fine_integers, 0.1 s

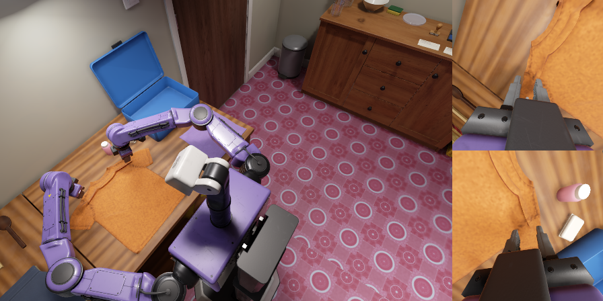R 643 -50 99, 28 4 -96, 90 -36 25, 36. L 680 197 97, 31 -7 -95, -89 -37 -26, 28. Base. Camera -128 196 1085, 33 -45 -83, -83 -56 -3
64326,-5044,9888,24537,17010,3903,3579,67962,19740,9739,-24622,16913,-4500,2844,0,0,0

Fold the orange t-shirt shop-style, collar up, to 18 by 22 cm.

59357,-3518,9632,26147,15103,3108,3579,68564,16979,9450,-25981,15448,-5139,2444,9,0,0
